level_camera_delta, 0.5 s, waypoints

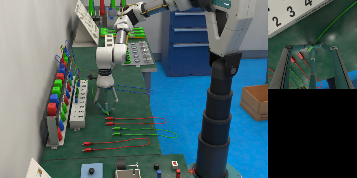R -134 852 1430, 0 100 0, 79 0 61, 6, tips 0 -12 199, 5 6 198, -6 6 198. Base. Camera 863, 0 45 89, 100 0 0

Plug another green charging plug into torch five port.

R497456499500500500502t500518493i491485494m507483494 B500500500
